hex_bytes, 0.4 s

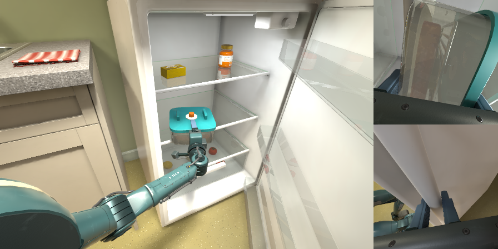R 450 170 92, -59 56 57, 69 0 72, 21. L 27 453 637, -8 1 100, 0 -100 1, 87. Base. Head 27 33. Camera 1035, 0 55 84, 100 0 0

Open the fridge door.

800800800800800800DAC80378B7FB81C7FC80D438800800800800800
